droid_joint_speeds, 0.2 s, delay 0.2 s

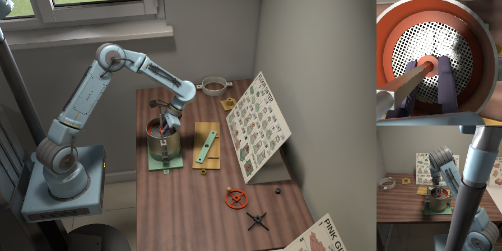R joints -45 45 -36 97 -6 100 -43, 453 180 147, -57 -10 -82, -18 98 1, 24. Torso joints 515. Camera 468 -950 1153, 6 74 -67, 99 -12 -4

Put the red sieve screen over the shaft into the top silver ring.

[0.00, 0.00, 0.00, 0.00, 0.00, 0.00, 0.01, 0.51, 0.000]
